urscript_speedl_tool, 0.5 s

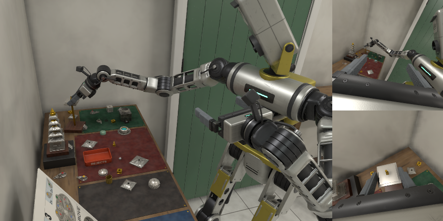R -407 593 1197, -73 68 1, 1 -1 100, 57. L 153 309 626, -41 7 91, 90 -12 41, 110. Base. Camera 750, 3 46 89, 100 -6 0

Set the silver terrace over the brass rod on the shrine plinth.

speedl(in_tool([-0.102, 0.001, 0.091, 0.00, -0.01, 0.00]), a=5) # right
rq_move(144) # right
speedl(in_tool([0.000, 0.000, 0.000, 0.00, 0.00, 0.00]), a=5) # left
rq_move(0) # left
set_base([0.000, 0.000, 0.000])
